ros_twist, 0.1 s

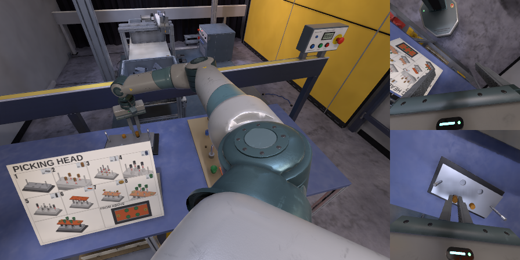R 646 -502 73, 0 0 -100, 61 79 0, 17. L 498 155 367, 0 0 -100, 0 100 0, 128. Base. Head -62 45. Camera 94 -74 718, 33 -63 -70, -89 -46 0

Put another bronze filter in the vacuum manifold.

right_twist: {linear: {x: -0.001, y: 0.009, z: -0.031}, angular: {x: 0.00, y: 0.00, z: 0.00}}
right_gripper: {position: 0.000}
left_twist: {linear: {x: 0.000, y: 0.000, z: 0.000}, angular: {x: 0.00, y: 0.00, z: 0.00}}
left_gripper: {position: 0.128}
cmd_vel: {linear: {x: 0.000, y: 0.000}, angular: {z: 0.00}}
head: {pan: 0.00, tilt: 0.00}
